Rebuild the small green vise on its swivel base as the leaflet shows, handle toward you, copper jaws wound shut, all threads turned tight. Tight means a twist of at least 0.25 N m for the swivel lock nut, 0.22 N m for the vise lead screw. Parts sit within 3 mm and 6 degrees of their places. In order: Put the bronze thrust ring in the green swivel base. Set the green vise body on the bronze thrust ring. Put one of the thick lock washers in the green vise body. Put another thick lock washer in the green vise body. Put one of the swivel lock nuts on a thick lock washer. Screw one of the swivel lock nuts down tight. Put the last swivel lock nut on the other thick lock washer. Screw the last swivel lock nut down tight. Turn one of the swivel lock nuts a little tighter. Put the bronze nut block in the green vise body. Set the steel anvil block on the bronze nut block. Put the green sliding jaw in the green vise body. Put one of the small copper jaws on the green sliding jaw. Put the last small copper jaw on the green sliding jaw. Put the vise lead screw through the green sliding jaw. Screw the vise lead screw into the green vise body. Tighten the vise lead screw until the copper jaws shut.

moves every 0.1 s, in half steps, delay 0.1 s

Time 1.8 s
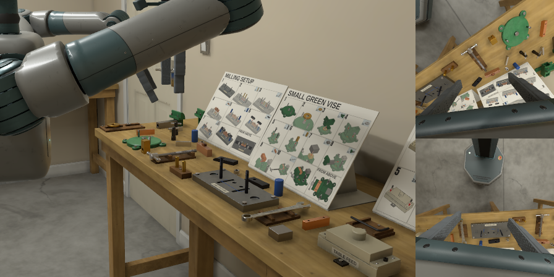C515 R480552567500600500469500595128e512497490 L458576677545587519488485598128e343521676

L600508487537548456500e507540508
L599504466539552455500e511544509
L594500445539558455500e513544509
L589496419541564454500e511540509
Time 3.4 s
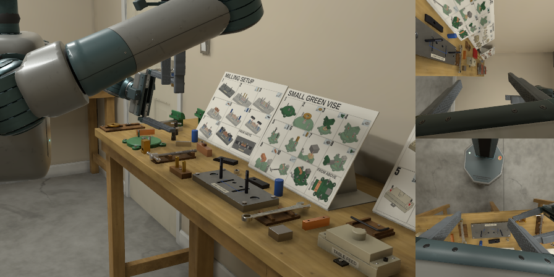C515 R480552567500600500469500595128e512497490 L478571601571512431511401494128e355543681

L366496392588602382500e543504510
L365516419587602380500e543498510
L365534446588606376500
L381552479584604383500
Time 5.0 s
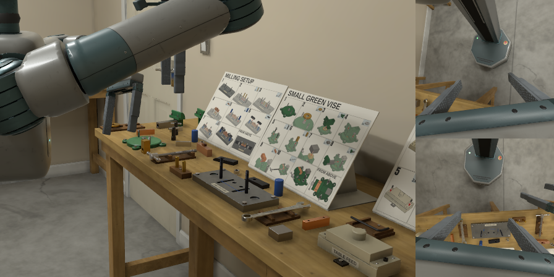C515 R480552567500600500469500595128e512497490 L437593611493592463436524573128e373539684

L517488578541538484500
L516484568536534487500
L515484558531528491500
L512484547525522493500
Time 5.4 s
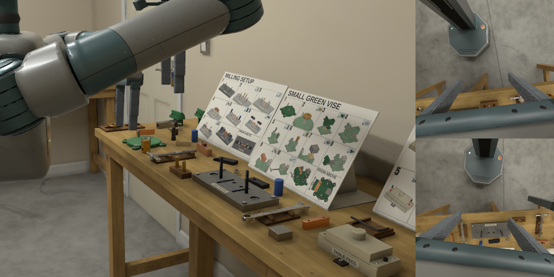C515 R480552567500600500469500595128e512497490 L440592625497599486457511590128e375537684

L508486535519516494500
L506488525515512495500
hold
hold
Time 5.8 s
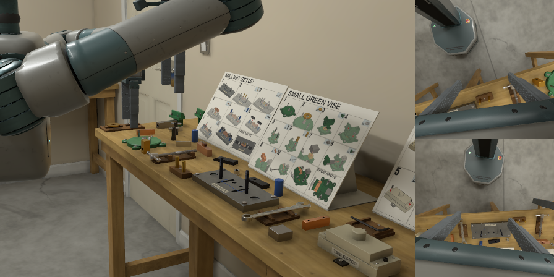C515 R480552567500600500469500595128e512497490 L442590632499600498467502594128e376536684

hold
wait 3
L497496497
L496496495
hold
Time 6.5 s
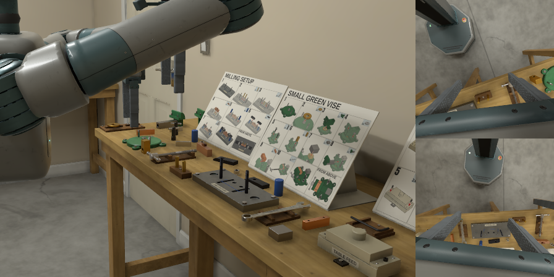C515 R480552567500600500469500595128e512497490 L442590633500600500469500595128e377536684

hold
hold
hold
B501504502
B504513505
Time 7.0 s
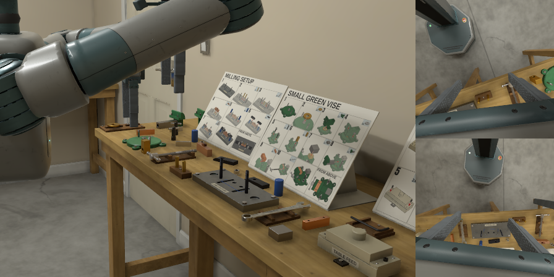C515 R480552567500600500469500595128e512497490 L442590632500600500469500595128e377536684

B508523509
B511533513
B513543517
B515551520
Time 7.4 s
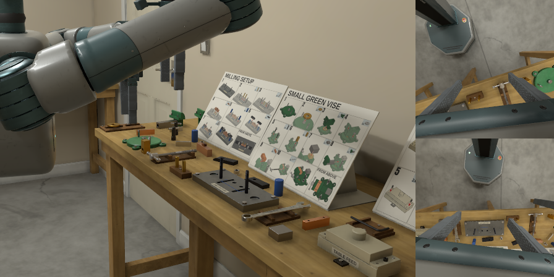C515 R478552581500600500466500594128e513497503 L438589645500600500466500594128e372536693

R494498502 B517556522
B519560524
B519562525
B519563525
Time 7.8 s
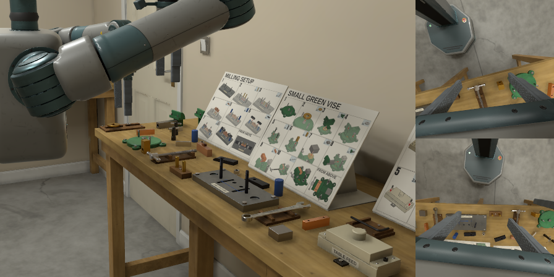C515 R472552614500600500460500591128e512497536 L428590675500600500459500591128e360536717

B518561524
B518558523
B516553521
B514546518
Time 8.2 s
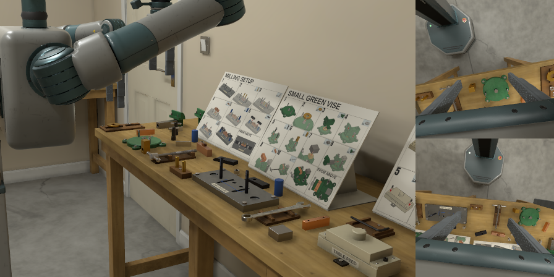C515 R464552648500600500453500588128e510497573 L415590706500600500453500588128e344536742

B511537515
B509527512
B506517507
B503507503
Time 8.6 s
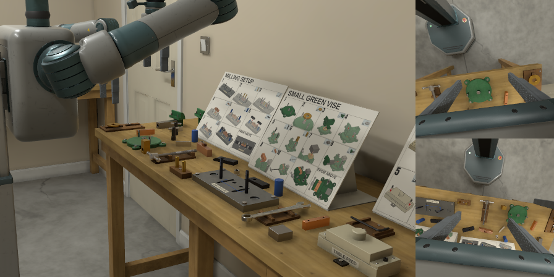C515 R458552666500600499450501586128e506497595 L407590722500600500449501586128e333536758

hold
hold
hold
hold
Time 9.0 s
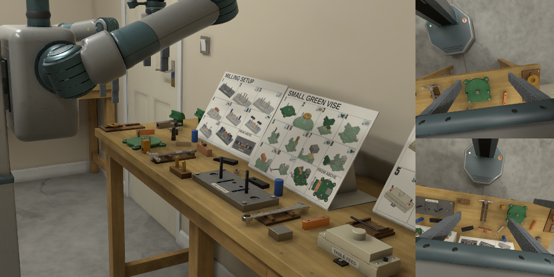C515 R458551666500600500449500586128e506497598 L407589722500600500449500586128e332536760

hold
hold
hold
hold
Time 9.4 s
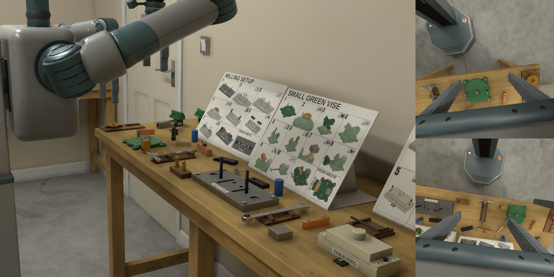C515 R457552667500600500449500586128e506497599 L407590723500600500449500586128e332536760

R505504482 L497506511500500500460
R513510465 L495516531500500500460
R525522436 L490530557500502500468
R536530410 L488540579
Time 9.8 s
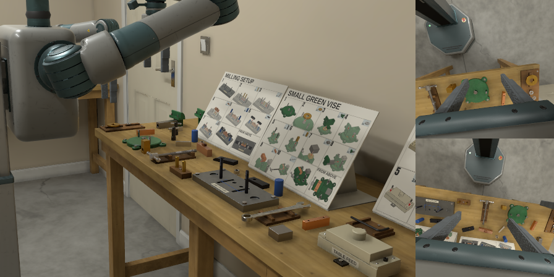C515 R458552665500600500449500586128e507498597 L407591725500600500449500586088e331537759

R545536391 L485548596
R550540381e552532388 L482554608502502499500
R551542376 L480558616502504499500
R552544374 L481560618
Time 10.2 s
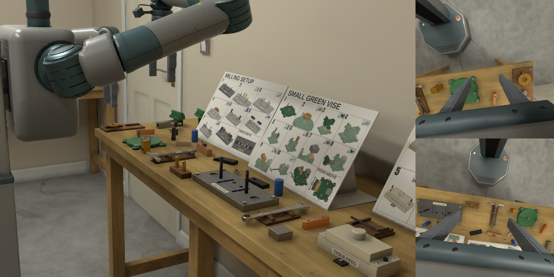C515 R466559648500600501449500586128e515502583 L405599741500600499450501587078e322539757

R552544374 L480562621502504499500
R552544374 L482562620
R552544374e523546362 L482560620504504499500
R552544372 L481560618
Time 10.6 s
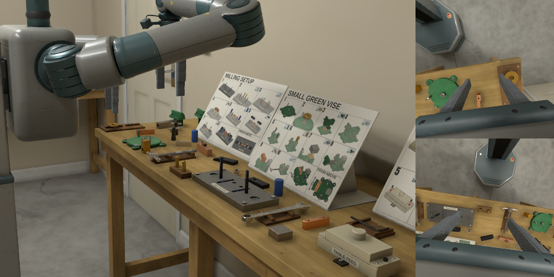C515 R474566628500600501449499586128e521509562 L402609760500600498452502588078e317541755

R552544372 L482558614504504501500
R552544372 L483554603
R552544374 L488548579
R552544374e475552345 L492542550
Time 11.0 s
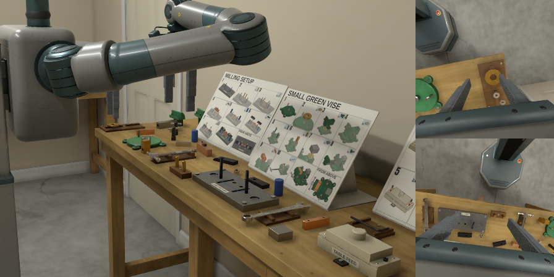C515 R482573609500600501449499586128e523518538 L399619778500600499454501589078e318543755

R552544372 L495528526
R550544372
R552544374
R550542374
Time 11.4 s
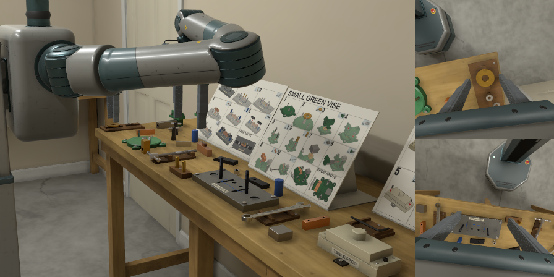C515 R491580589500600500449499586128e518526512 L399624783500600500454500589078e319543755

R551542378
R547538386
R537532406
R527522429
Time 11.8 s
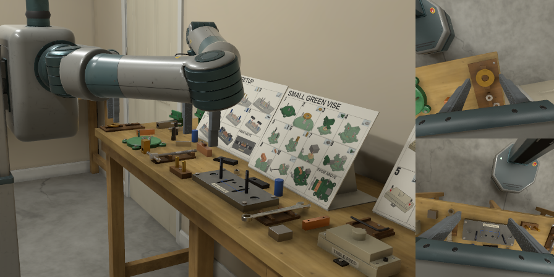C515 R499587570499600500449499586128e505534489 L399624783500600500454500589078e319543756

R517514457
hold
hold
L499498498
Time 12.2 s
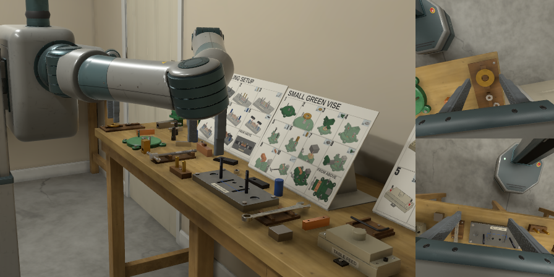C515 R501589563500600500449500586128e498537480 L399624783500600500454500589078e319543756

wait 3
R498498499
L498498501
hold
R497498497
hold
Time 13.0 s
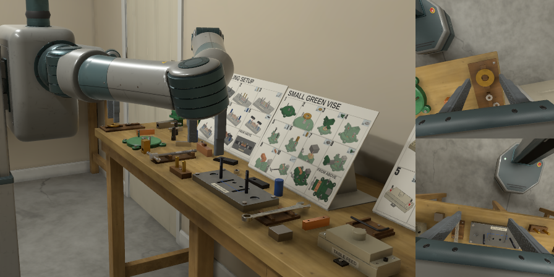C515 R501589563500600500449500586128e498537480 L399624783500600500454500589078e319543756

hold
R499498498
hold
L499500498500500500491
L499510498
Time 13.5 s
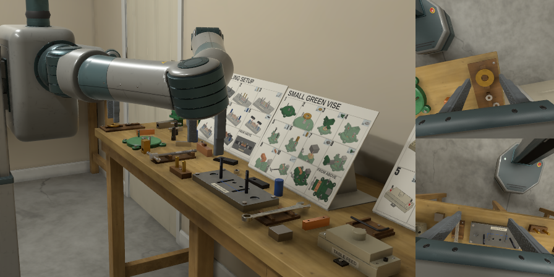C515 R501589563500600500449500586128e498537480 L399624783500600500454500589078e319543756

L498522499
L498528499
L498528499
L499520496
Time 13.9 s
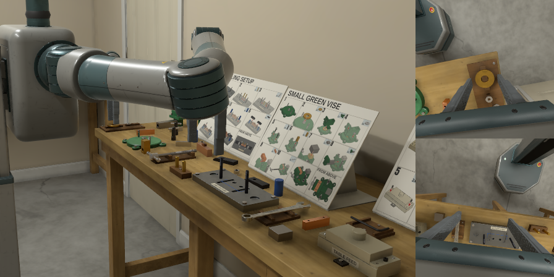C515 R501589563500600500449500586128e498537480 L399626783500600500454500589069e320544756

hold
hold
L498500499499502498460
L498498499499502498460
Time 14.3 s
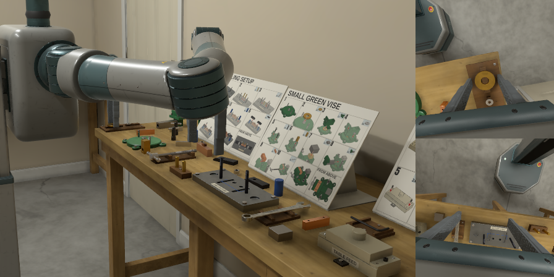C515 R501589563500600500449500586128e498537480 L399629783500600500454500589069e320544756

L498498499500500500460
L499498498500500500490
L499498498500500500490
L499498498500500500490
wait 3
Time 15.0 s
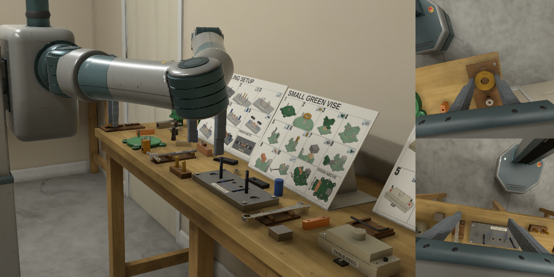C515 R501589563500600500449500586128e498537480 L399629783500600500454500589055e320544756

hold
L499480498
L501456496
L510424484
L524402468
L542410439500498500500
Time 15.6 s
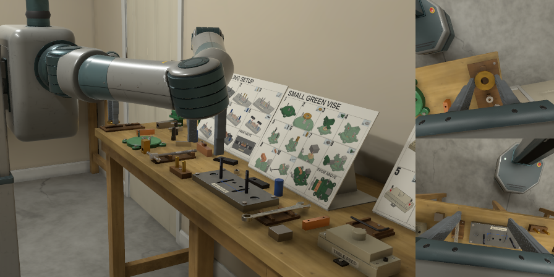C515 R501589563500600500449500586128e498537480 L399624783500600500454500589055e319544756

Re501500502 L562430413e538490514
L576460392500498500500e554494521
Re500494500 L584478381500496500500e568496526
L587490378
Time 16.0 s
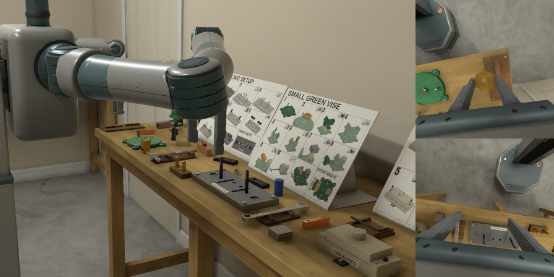C515 R501589563500600500449500586128e498537480 L407612771500600500453500589055e323542757

L586494376498496501500
L586496376
L586498376498496499500
L586500376e618502517
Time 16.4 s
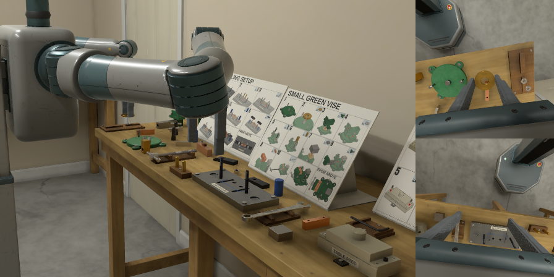C515 R501589563500600500449500586128e498536480 L421611752499600500452499587055e337543761

L585504379499496498500e622504511
L574526392
L561552411
L539566440
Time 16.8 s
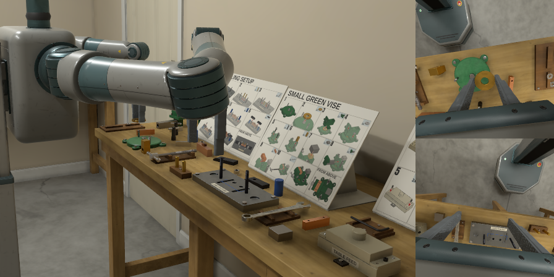C515 R501589563500600500449500586128e498537480 L435612733500600501450499586055e355544763

L519562467
L506540486
L500520494
hold
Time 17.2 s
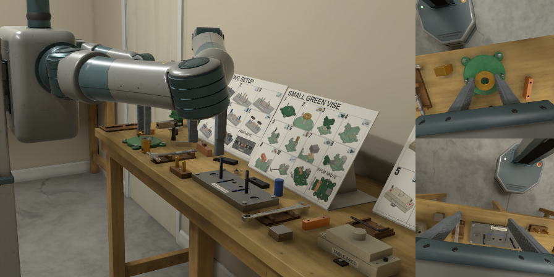C515 R501589563500600500449500586128e498537480 L440622725500600500450500586055e364548763

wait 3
L498498501
hold
L499500502
hold
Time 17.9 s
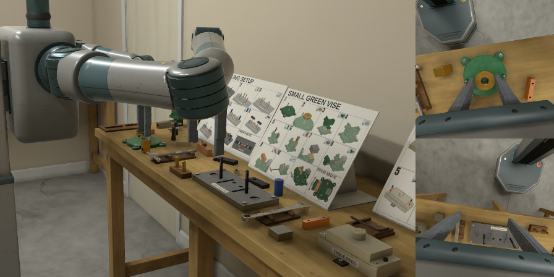C515 R501589563500600500449500586128e498537480 L440623725500600500450500586055e364549763

hold
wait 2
L498500499
L498504499
L496508499
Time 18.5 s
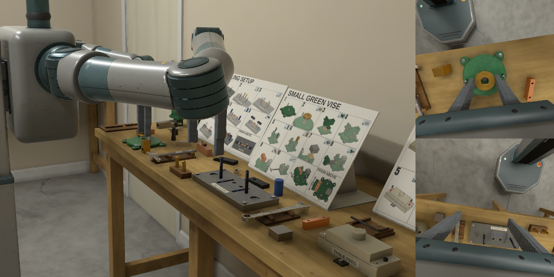C515 R501589563500600500449500586128e498537480 L440624726500600500450500586055e364549763

L496512499
L496512499
L498514499
L498514499
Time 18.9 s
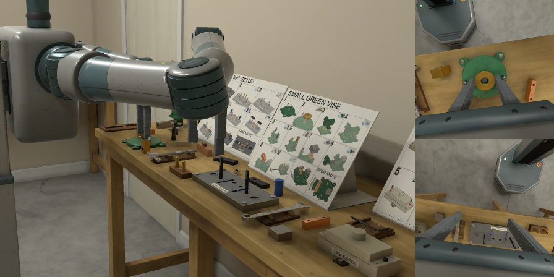C515 R501589563500600500449500586128e498537480 L440626726500600500450500586055e363550763

L498514499
L498514499
L498512501
hold
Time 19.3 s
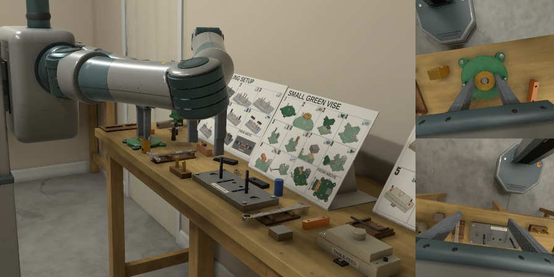C515 R501589563500600500449500586128e498537480 L440628725500600500450500586055e363551762

hold
hold
L498500501500500500510
L498500501500500500509
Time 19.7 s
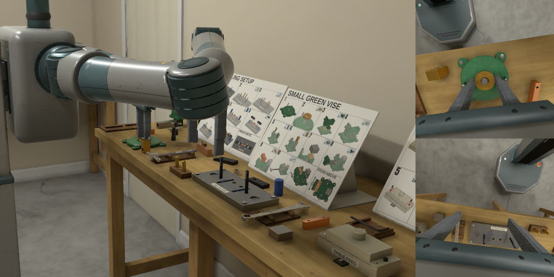C515 R501589563500600500449500586128e498537480 L440629725500600500450500586055e363552762

hold
L498498499
L498496499
L498482499
L498464499
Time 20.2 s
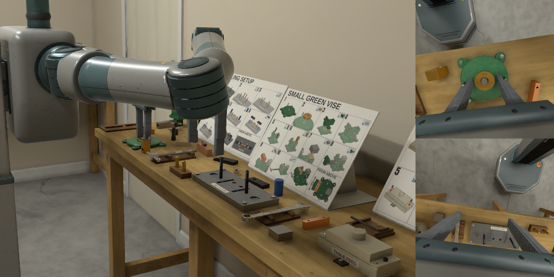C515 R501589563500600500449500586128e498537480 L440629725500600500450500586064e363552762

L499436498
L499410498
L499392498e502450501
Re502498501 L498386501
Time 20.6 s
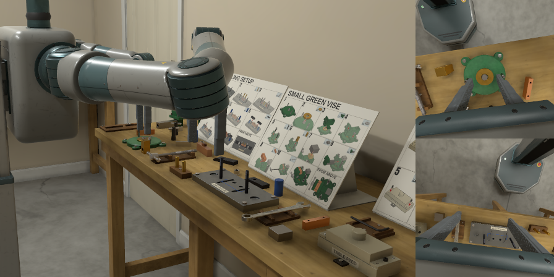C515 R501589563500600500449500586128e498537480 L440619725500600500450500586064e363548763

L498400501
L498424499
L498452499
hold
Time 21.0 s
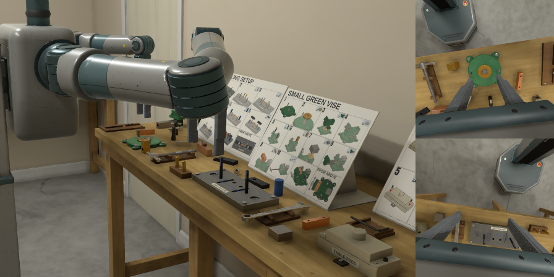C515 R501589563500600500449500586128e498536480 L440604725500600500450500586064e363541763

hold
hold
hold
hold
B499506495
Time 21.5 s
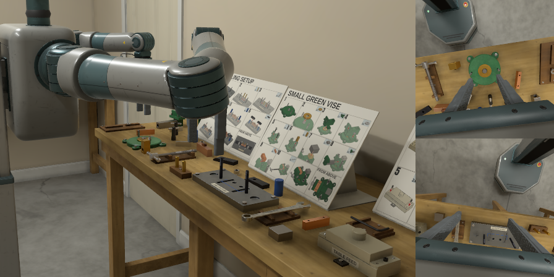C515 R501589563500600500449500586128e498536480 L440602725500600500450500586064e363540763

B497518485
B495532473
B494543463
B493553455
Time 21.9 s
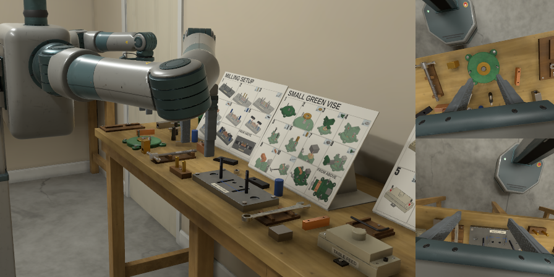C515 R494590562499600500454500589128e489536480 L441602728500600500455500589064e366540769

B493559449
B492562446
B492561447
B493558450
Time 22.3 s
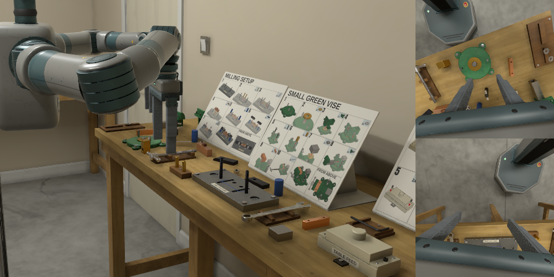C515 R472589566500600500468500595128e456536484 L445602738500600500469500595064e377540788

B494551455
B495541463
B496529474
B497516486
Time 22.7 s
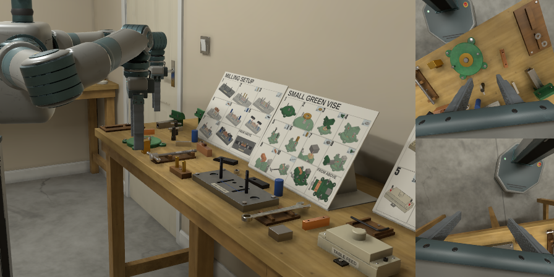C515 R455589572500600500480500598128e427536492 L450602745500600500481501598064e390540804

hold
hold
hold
hold
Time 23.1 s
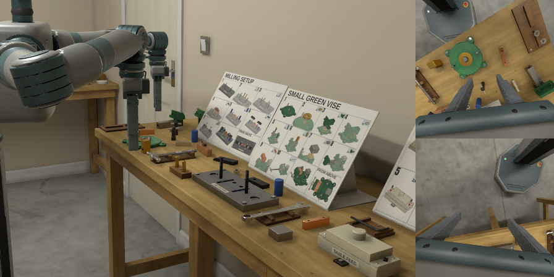C515 R453589571500600500482500598128e421536494 L451602745500600500482500598064e392540806

hold
L506500515
L521500527500498500500
L541500548500494500500
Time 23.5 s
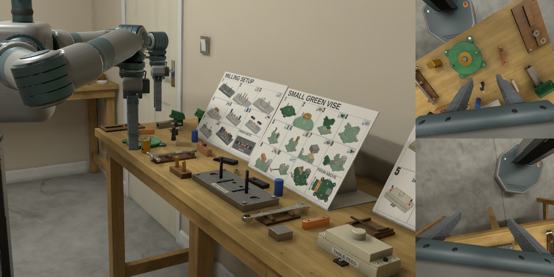C515 R453589571500600500482500598128e422536494 L451602746500600500482500598064e392540806

L558502568500492500500
L571504585500490500500
L580504595500490500500
L584504600501488498500
